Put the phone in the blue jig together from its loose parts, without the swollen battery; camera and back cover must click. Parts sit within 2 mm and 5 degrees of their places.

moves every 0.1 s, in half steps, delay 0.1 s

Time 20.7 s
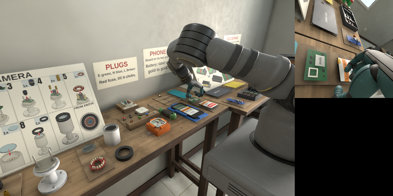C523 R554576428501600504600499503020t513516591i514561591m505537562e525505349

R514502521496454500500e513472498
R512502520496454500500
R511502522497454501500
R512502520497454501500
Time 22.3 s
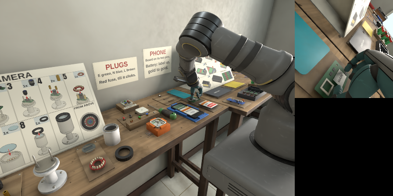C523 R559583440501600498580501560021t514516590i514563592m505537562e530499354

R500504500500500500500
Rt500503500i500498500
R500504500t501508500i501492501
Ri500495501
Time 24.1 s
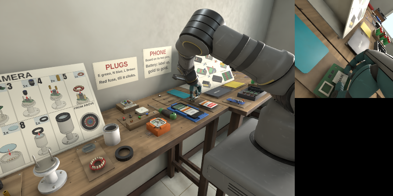C523 R557579438501600498580501560012t514522590i514556591m505537556e530498352

R411492429i501494498m500500498e483496425
R414502431t500507498e484504432
R425508441m500501498e485508444
R446516457e488512464
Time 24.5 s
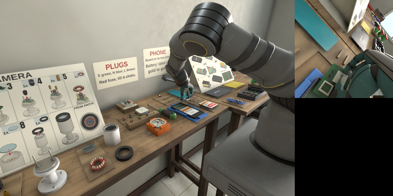C523 R542577426501600499580500560012t515522591i514556591m505537555e527497339

R464520474500500500500e491512479
R483518486e494510490
Re497504496
hold
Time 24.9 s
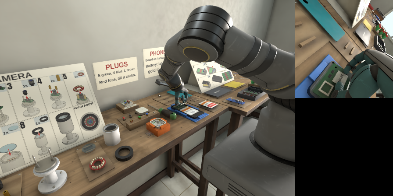C523 R535580421501600499580500560012t514522591i514556591m505538554e525499334

hold
R502500501502500501500
R502500501513500509500
R503502499524500520500
R504504497533500527500
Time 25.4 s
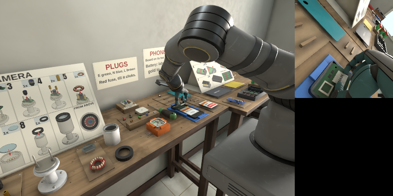C523 R535581421498600503580500560012t514522591i514556591m505538554e525499333

R504504497536500531500
R504504497538500530500
R504504497535498528500
R504508497524498520500
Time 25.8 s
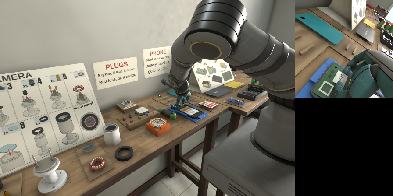C523 R535581421480595524580501560012t514522591i514556591m505538554e526497326

R502510501
R501512503504500502500
R501512503
hold
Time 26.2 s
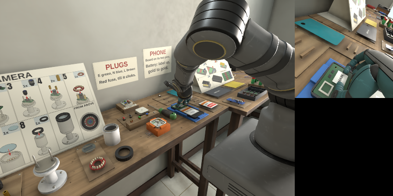C523 R535583421474591531579502561012t514522591i514556591m505538554e527496324

hold
hold
R500496500
R500492500498500499500
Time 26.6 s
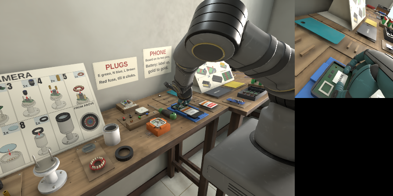C523 R535584421475591531579501561012t514522591i514556591m505538554e526497324

R502488501493500496500
R501490503486500492500
R501492503
R501496503
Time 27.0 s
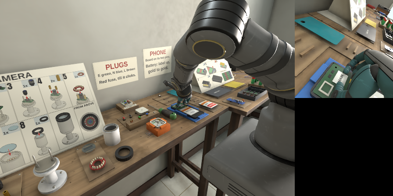C523 R535582421477594527579502561012t514522591i514556591m505538554e527496324

R502498501498500499500
hold
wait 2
R500500500507500504500
R500500500511500508500
